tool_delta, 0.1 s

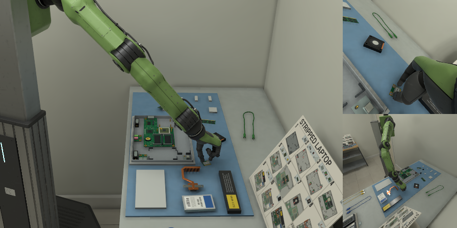R 165 950 1345, -2 100 0, 93 2 36, 7, tips 15 31 125, 15 63 126, 6 43 74, -10 40 66. Base. Camera 978, 2 49 87, 100 -4 0

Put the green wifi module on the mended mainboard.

R500500508498499501499t500500500i499500500m500500500r500500500 B500500500
